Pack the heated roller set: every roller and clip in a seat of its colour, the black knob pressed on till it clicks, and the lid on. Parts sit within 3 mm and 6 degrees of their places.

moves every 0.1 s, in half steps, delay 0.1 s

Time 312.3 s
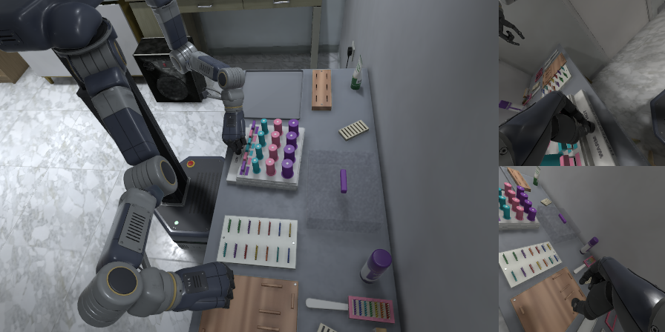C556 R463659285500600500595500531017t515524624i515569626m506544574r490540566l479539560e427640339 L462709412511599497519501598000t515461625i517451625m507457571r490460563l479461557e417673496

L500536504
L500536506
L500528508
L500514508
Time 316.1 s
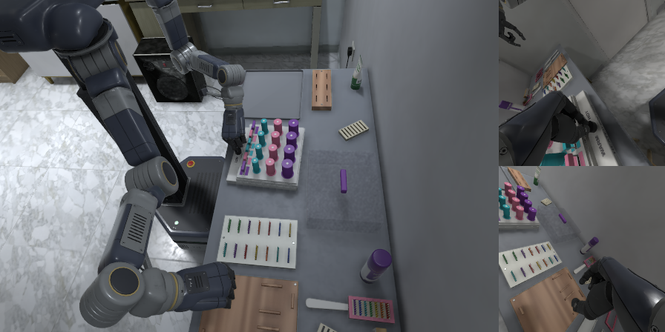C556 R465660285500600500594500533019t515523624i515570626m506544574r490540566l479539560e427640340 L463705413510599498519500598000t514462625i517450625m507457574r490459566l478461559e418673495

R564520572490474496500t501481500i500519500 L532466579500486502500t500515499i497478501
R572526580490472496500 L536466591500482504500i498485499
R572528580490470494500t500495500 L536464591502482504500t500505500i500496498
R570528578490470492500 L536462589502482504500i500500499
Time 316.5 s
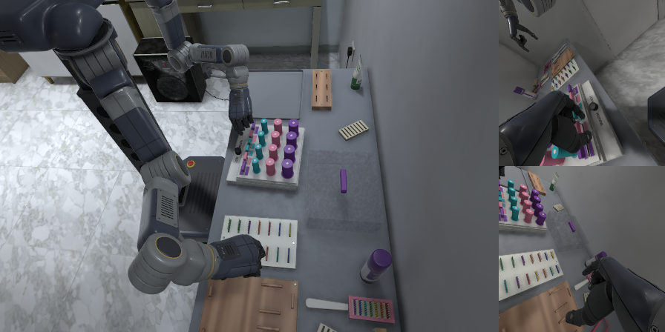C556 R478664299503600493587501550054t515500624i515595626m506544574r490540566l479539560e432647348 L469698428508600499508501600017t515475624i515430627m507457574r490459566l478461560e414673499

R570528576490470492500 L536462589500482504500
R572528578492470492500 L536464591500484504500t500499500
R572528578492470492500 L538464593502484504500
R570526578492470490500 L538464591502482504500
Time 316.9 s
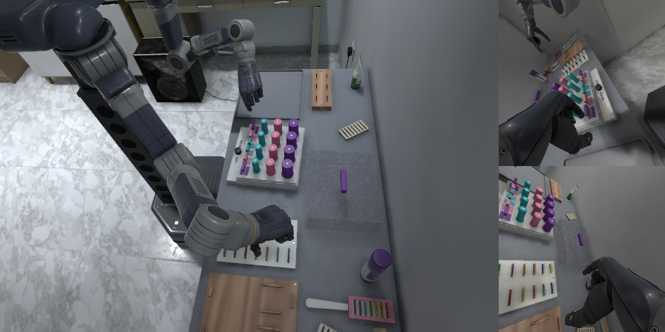C556 R495670316511599488573500568057t515498625i515595626m506544574r490540566l479539560e436652358 L478690448506600500495501600018t515477624i515430626m507457574r490459566l478461560e414673499

R570526578494470490500 L536464591500482504500
R570528576494470490500 L536464591500482504500e542494483
R568526574494472490500 L536464587500482504500
R556522563494476490500 L530470573500486502500
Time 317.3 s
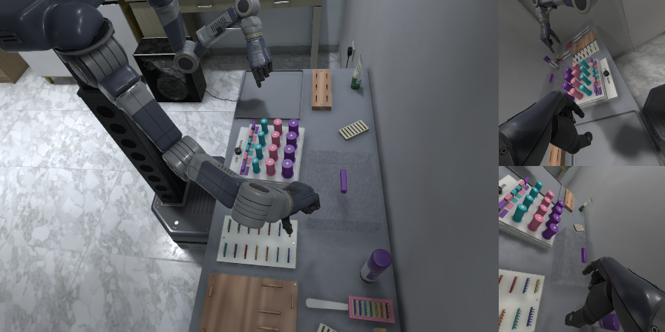C556 R511677332521597486555500583057t515498625i515595626m506544574r490540566l479539560e440654364 L486682468503600500481501598018t515476624i515430626m507457574r490459566l478461560e421673496

R547516551496480492500 L522476561502488502500
R541514545498484492500 L519478550502490502500e536492515
R547518551496480492500 L517486544500492502500e527494527
R560524566496474490500 L513498538500494502500e517496520
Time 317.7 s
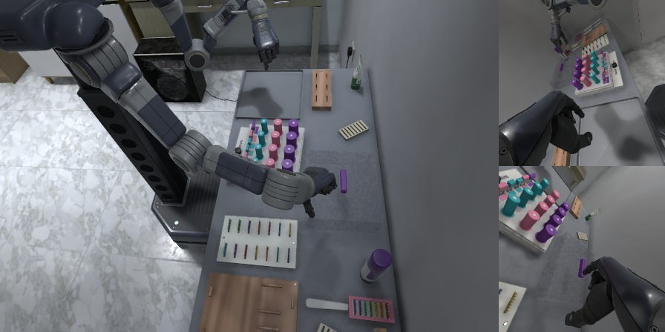C556 R524681345529595487541500591057t515498625i515595626m506544574r490540566l479539560e443654368 L492676482501600500472500596018t515476624i515430626m507457574r490459566l478461560e429671497

R568526574496472488500 L509504524500496500500
R570526574496472488500 L504502510500498500500
R556526559498476490500
R535524539500484492500
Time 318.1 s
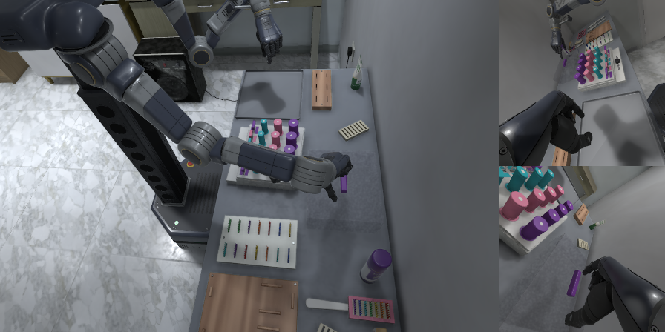C556 R539687360538592491521500598057t515498625i515595626m506544574r490540566l479539560e450649371 L494676488500600500468500595018t515476624i515430626m507457574r490459566l478461560e431670499

R516518518500492496500
R504506506
R498500502
hold
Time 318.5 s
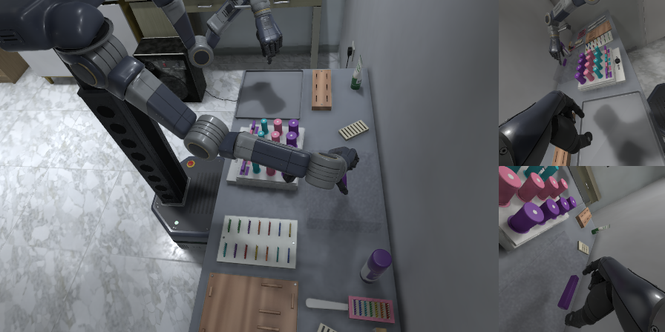C556 R544691365541591494514500599057t515498625i515595626m506544574r490540566l479539560e454646372 L494676488500600500468500595018t515476624i515430626m507457574r490459566l478461560e431670499

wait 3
L498498500
hold
L498500500
L498500500
hold
hold
R496506502
R496514504500498498500
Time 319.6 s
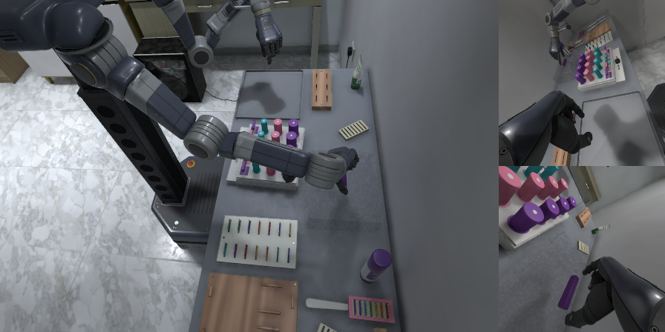C556 R544691366542591494514500599057t515498625i515595626m506544574r490540566l479539560e454646372 L494676488500600500468500595018t515476624i515430626m507457574r490459566l478461560e431670499

R496522504
R498524502500500500500
R498516500
R498506500
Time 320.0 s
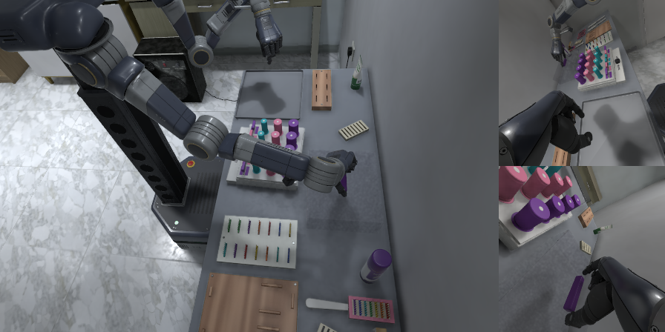C556 R544696366542591495513500599057t515498625i515595626m506544574r490540566l479539560e453646372 L494676488500600500468500595018t515476624i515430626m507457574r490459566l478461560e431670499

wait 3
Rt500504500i500497500
hold
Rt500504500i500497500
Rt500504500i500497500
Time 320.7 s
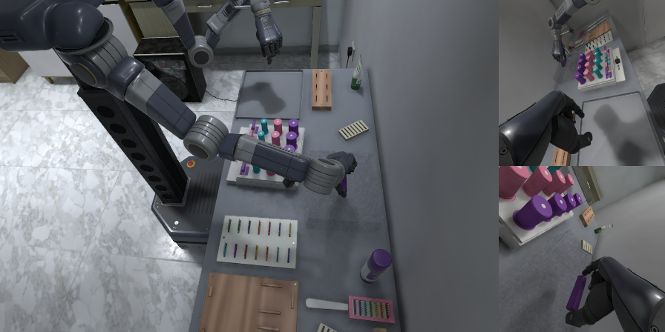C556 R544697366542591495513500599052t515501625i515592626m506544574r490540566l479539560e454646372 L494676488500600500468500595018t515476624i515430626m507457574r490459566l478461560e431670499

Rt500504500
Rt500499500i500497500
Rt500499500i500502500
Rt500505500i500496500r500500499l500500499
Rt500512500i500490500m500500497r500500497l501500497
Rt500516500i501486500
Rm500500497r500500497
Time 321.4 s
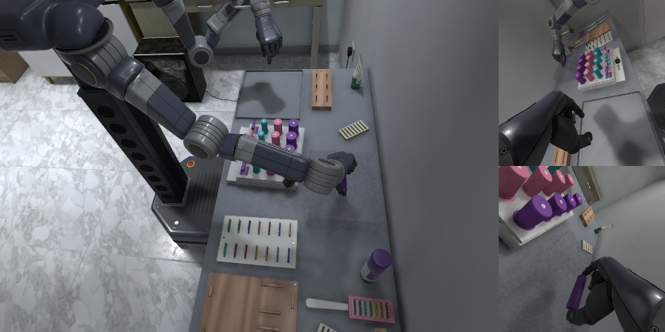C556 R544697366542591495513500599047t515504624i515589626m506544573r490540565l479539559e454646372 L494676488500600500468500595018t515476624i515430626m507457574r490459566l478461560e431670499

Rt501516500i501486500m500500497r500500497l501500497
R498486502m500500497
R498464502m500500497r500500497
R494434504t500515499m500500497r500500497l500500498
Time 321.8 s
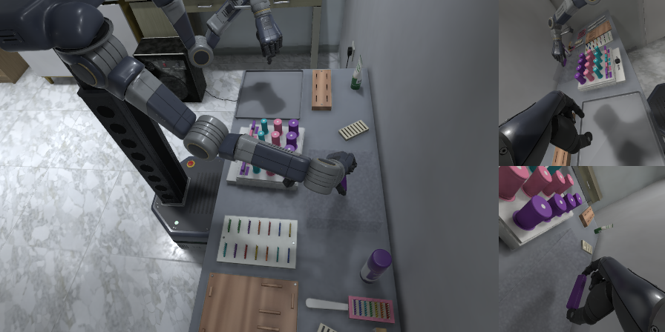C556 R544696366542591495513500599046t516505625i515589626m506544569r490540561l479539555e453646372 L494676488500600500468500595018t515476624i515430626m507457574r490459566l478461560e431670499

R486408510
R475398519m500500497r500501497l500501498
R463400529500502500500
R449412541
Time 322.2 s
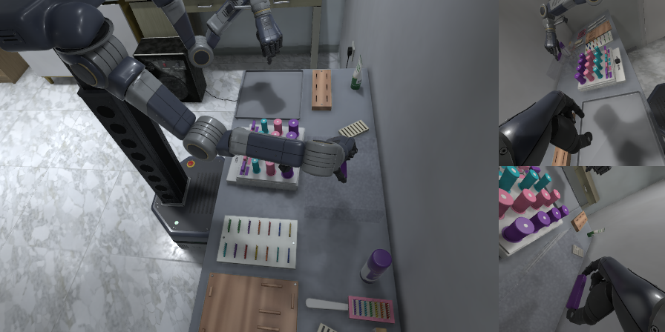C556 R542679368542590494513500599046t516505624i515589626m506544566r490540559l479540553e452648373 L494676488500600500468500595018t515476624i515430626m507457574r490459566l478461560e431670499

R435428550500502500500m500501498r499501499l500501499
R424446558
R418460564502502502500
R416472568502504502500r500501499l500501499
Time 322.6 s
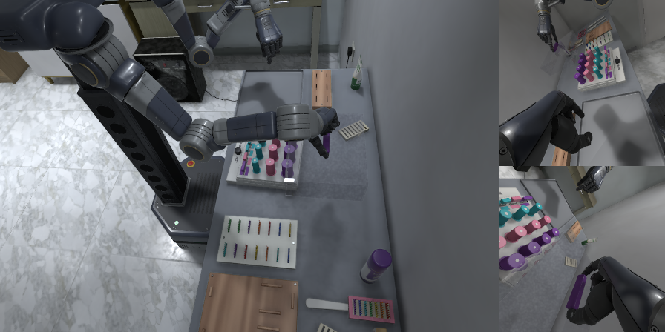C556 R528663378542590493515501599046t516506624i515589626m506545563r490541557l479541552e447655378 L494676488500600500468500595018t515476624i515430626m507457574r490459566l478461560e431670499

R414478568
R414482568500502500500
R414486568500502500500
R420498564502502502500
